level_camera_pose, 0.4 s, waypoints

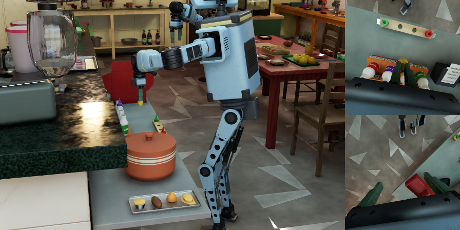R 24 497 2902, 0 100 0, -39 -1 -92, 110. L -175 717 2326, 0 100 0, 21 0 -98, 11. Base. Camera 917, 0 33 94, 100 0 0
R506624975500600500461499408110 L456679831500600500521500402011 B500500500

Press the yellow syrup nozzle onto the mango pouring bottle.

L437672820500600500521500402000
